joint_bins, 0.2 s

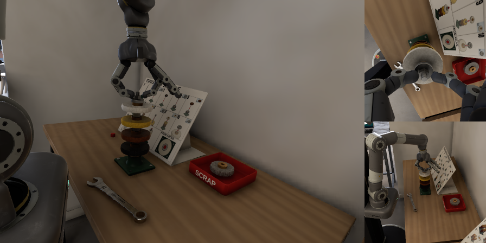R joints -48 3 2 110 -25 76 37, 359 339 243, 7 0 -100, 99 -10 7, 23, tips 0 -25 158, 30 123 158, 0 22 160, -30 124 158. Torso joints 630. Camera 199 -324 374, 42 86 -28, 91 -41 11

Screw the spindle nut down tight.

132 126 131 130 134 123 55 40 128 128 128 128 128 128 128 128 128 128 128 128 128
